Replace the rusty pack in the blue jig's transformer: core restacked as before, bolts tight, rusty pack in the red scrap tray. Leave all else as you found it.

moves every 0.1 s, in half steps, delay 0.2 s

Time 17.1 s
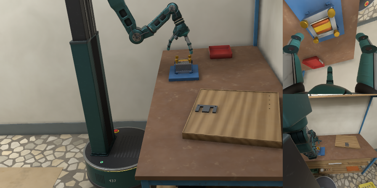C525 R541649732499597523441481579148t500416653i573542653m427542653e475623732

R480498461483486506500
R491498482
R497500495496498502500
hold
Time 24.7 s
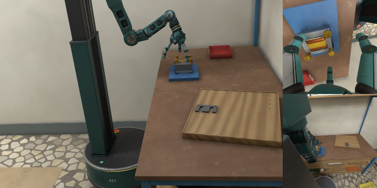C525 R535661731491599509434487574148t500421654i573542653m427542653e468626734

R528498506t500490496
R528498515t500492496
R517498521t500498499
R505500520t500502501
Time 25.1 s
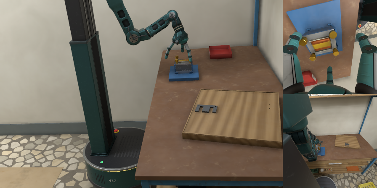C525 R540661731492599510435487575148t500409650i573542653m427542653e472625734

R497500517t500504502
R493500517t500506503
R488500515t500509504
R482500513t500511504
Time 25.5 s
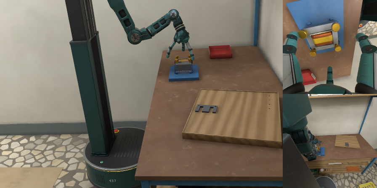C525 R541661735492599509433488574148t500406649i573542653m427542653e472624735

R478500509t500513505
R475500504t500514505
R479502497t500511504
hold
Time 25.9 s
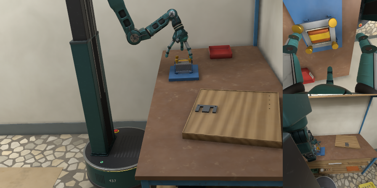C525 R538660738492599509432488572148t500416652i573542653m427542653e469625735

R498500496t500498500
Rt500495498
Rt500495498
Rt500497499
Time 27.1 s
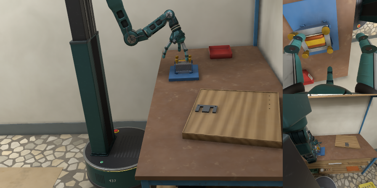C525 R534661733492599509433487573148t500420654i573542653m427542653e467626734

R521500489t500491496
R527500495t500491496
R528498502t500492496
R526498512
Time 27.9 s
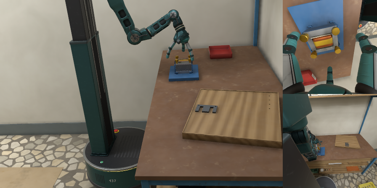C525 R541661733492599509434488574148t500408649i573542653m427542653e472624734

R492500515t500508504
R486500516t500510504
R479502513t500512505
R474502506t500513505
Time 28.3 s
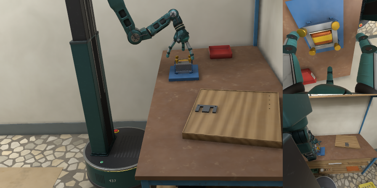C525 R541660736492599509433488573148t500408649i573542653m427542653e472625735

R472502498t500512504
R477500489
R486500485t500499500
R492500484t500495499
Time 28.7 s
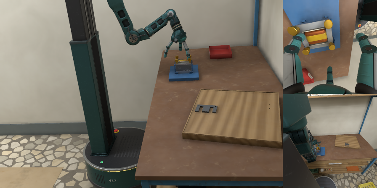C525 R536660736492599509433488573148t500421654i573542653m427542653e468626735

R497500486
R501500484t500496499
R506500481t500495498
R513500482t500493497
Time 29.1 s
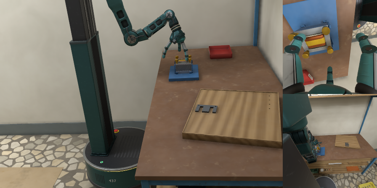C525 R535660734492599510433487573148t500421655i573542653m427542653e467626734

R520500486t500492497
R526498494t500491496
R528498502t500490496
R529498508t500489496
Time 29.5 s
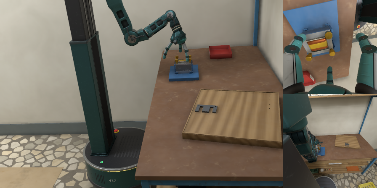C525 R536661730491599509435487574148t500421654i573542653m427542653e469625734

R529498517t500491496
R520498521t500497499
R505500520t500501501
R496498518t500504502
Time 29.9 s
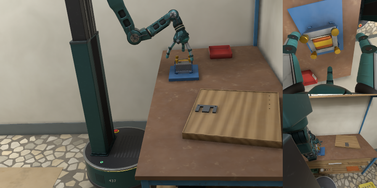C525 R541661733491599509434487574148t500408649i573542653m427542653e472624734

R490498516t500506503
R487500513t500509503
R481502512t500511504
R477502507t500513505
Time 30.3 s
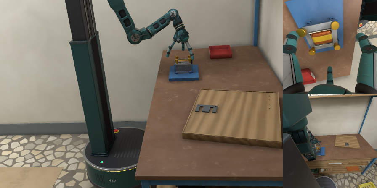C525 R540660736492599509433488573148t500406648i573542653m427542653e472625735

R471500501t500513505
R473500491t500511504
R478502482
R489500483t500498500
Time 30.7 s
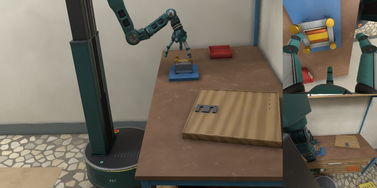C525 R536660737492599509432488573148t500420654i573542653m427542653e468626735

R499500485t500495499
R504500485t500495498
R507500483t500495498
R512500483t500493497
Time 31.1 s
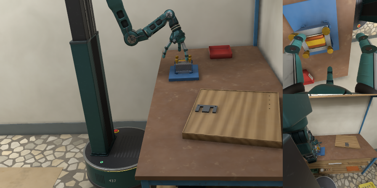C525 R535660733492599510433487574148t500421654i573542653m427542653e467626734

R518500487t500491497
R523498493t500490497
R529498499t500489496
R530498505t500488496
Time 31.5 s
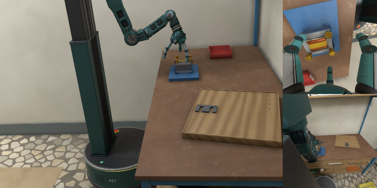C525 R536660731491599509434487574148t500421654i573542653m427542653e469625734

R530498514t500488496
R524498521t500494497
R509500522t500500499
R498498519t500503501
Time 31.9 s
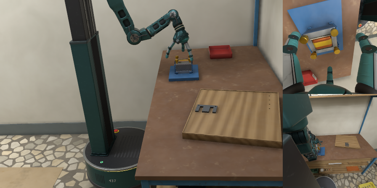C525 R541660732491599509434487574148t500407649i573542653m427542653e472624734

R490498516t500505502
R487498513t500507503
R483500511t500510504
R478500509t500512505
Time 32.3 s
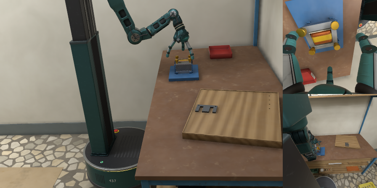C525 R540660736492599509433488573148t500406648i573542653m427542653e472624735

R472500503t500514506
R471500492t500514506
R479500484
R489500483t500499500
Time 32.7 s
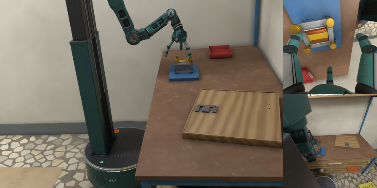C525 R536660737492599509432488573148t500419654i573542653m427542653e468626735

R496500484t500495498
R501502484
R505500484t500496498
R512500485t500495498
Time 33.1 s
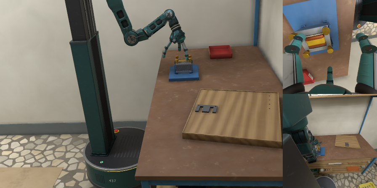C525 R535660733492599509434487574148t500420654i573542653m427542653e467626734

R519498488t500495498
R521498494
R523498502t500496499
R522500509
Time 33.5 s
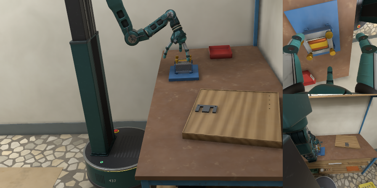C525 R537660730491599509434487574148t500415652i573542653m427542653e469625734

R521498505
R518498495t500503501
R517498498t500504501
R518500518t500503501
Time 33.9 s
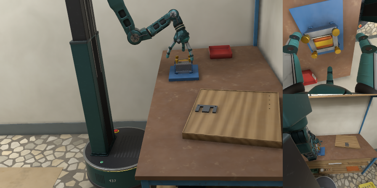C525 R541660731492599509434487574148t500413652i573542653m427542653e473624734

R514500533
R507502532
R503502532
R503502537
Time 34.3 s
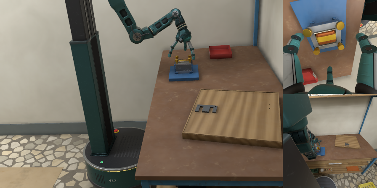C525 R544660736492599509433488574148t500416652i573542653m427542653e475623736

R502502530
R501502515
hold
hold
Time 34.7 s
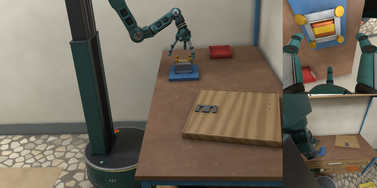C525 R544660741492599509433488574148t500416653i573542653m427542653e476623738

R501502515
R501502533
R502502535
R500504531
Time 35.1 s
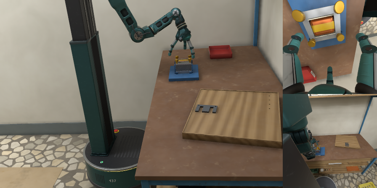C525 R545661745492599509433488574148t500416653i573542653m427542653e477623739

R496502527
R488500524
R482498518
R478500513t500503501
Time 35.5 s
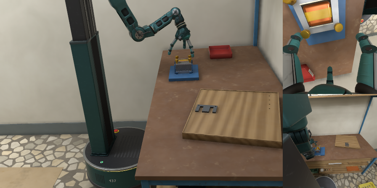C525 R544661751492599509433488574148t500413652i573542653m427542653e476622741

R475500508t500506502
R474500502
R475500495t500506502
R478502487
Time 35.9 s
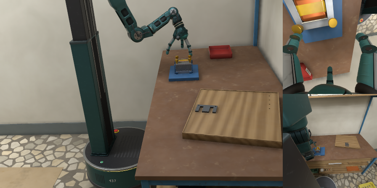C525 R541661753492599509432488572148t500415652i573542653m427542653e473623741

R484502481t500501501
R492500484t500498500
R499500485t500497499
R503500483t500496498
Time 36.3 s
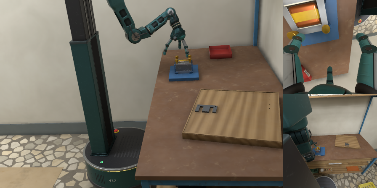C525 R537661750492599510433488573148t500419654i573542653m427542653e471625740

R508500480t500494498
R515500481t500492497
R521500487t500490497
R527500495t500490496
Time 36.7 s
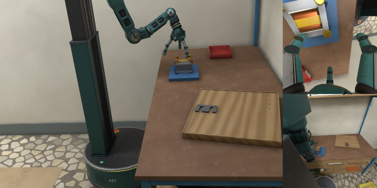C525 R537661747491599509434487574148t500421654i573542653m427542653e471624739

R527498504t500490496
R527498513t500491496
R521498519
R510500520t500501501
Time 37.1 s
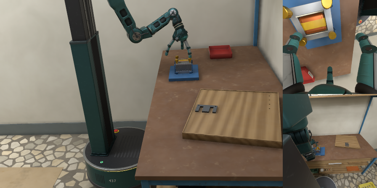C525 R542661747492599509435487575148t500409650i573542653m427542653e474623739

R503498519t500504502
R496500518t500506503
R490500516t500508503
R484502513t500509504
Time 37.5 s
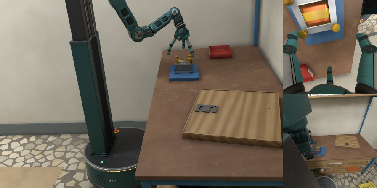C525 R543661751492599509433488574148t500407649i573542653m427542653e476623741

R478502509t500511505
R473502505t500512505
R470502495t500512504
R475500486t500508502
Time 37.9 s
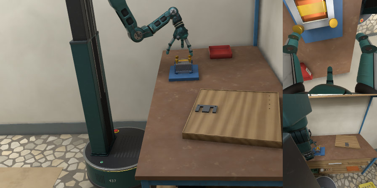C525 R541661753493599509432488572148t500414652i573542653m427542653e473623741

R485500483t500501500
R495500485t500496499
R501502484t500494498
R504500482
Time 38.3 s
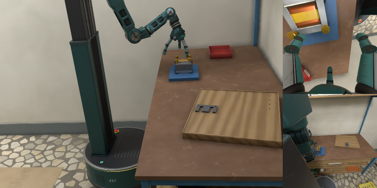C525 R537661750492599509433488573148t500420654i573542653m427542653e471625740

R509498482t500495498
R517498485t500493498
R521500489t500491497
R525500496t500490497
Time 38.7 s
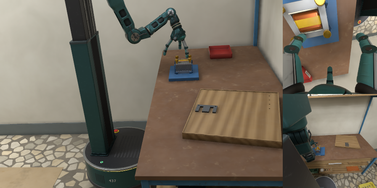C525 R537661747491599509434487574147t500422654i573542653m427542653e471624739

R527498504t500489496
R529498512t500490496
R523498520
R511500521
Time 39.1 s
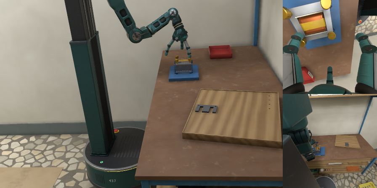C525 R541661746491599509435487575148t500410650i573542653m427542653e475623739

R502498521t500503501
R494498519t500505502
R488500515t500507503
R484502513t500509504
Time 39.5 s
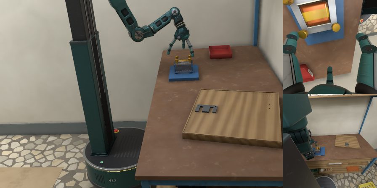C525 R543661751492599509433488574148t500407649i573542653m427542653e476623741

R478502509t500511505
R472500503t500513505
R472500494t500512505
R475502486t500508503
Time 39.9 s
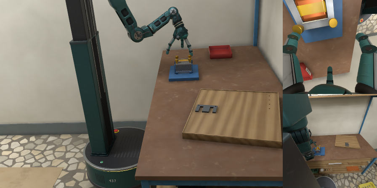C525 R541661754493599509432488572148t500414652i573542653m427542653e473623741

R486500480t500501500
R495500482t500496499
R501502484t500495498
R505500484t500495498
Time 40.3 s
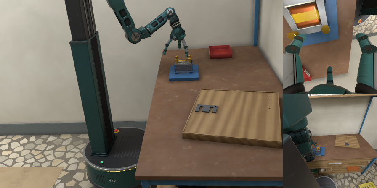C525 R537661750492599510433487573148t500420654i573542653m427542653e471625740

R510498484t500494498
R517498485t500492497
R521500489t500491497
R527500495t500489496
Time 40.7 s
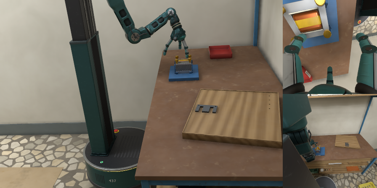C525 R537661747491599509434487574148t500422655i573542653m427542653e471624739

R528498506t500489496
R528498515
R517498521
R507500519t500501500
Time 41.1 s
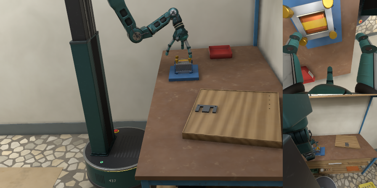C525 R542661747491599509434487574148t500409650i573542653m427542653e475623739

R498498519t500504501
R493500517t500506502
R488500515t500508504
R482500513t500510505
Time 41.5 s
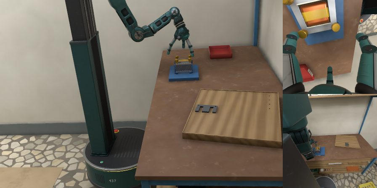C525 R543661751492599509433488574148t500407648i573542653m427542653e476623741

R478500509t500512505
R474502502t500514505
R471502492t500513505
R474502484t500508503
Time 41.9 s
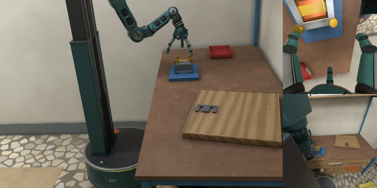C525 R541660754493599509432488572148t500415652i573542653m427542653e473623741

R483502479t500502501
R495500482t500496499
R501500484t500494498
R506500486
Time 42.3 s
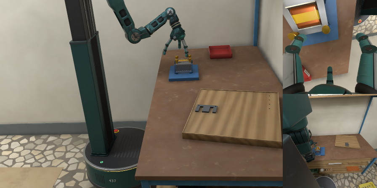C525 R537661750492599509433488573148t500421655i573542653m427542653e470625740

R512498485t500493497
R517498485t500491497
R524500490t500490496
R528500497t500489496
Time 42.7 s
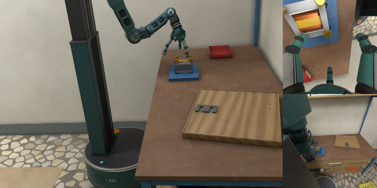C525 R537661747491599509434487574147t500422655i573542653m427542653e471624739

Rt500490496
hold
hold
Rt500501500
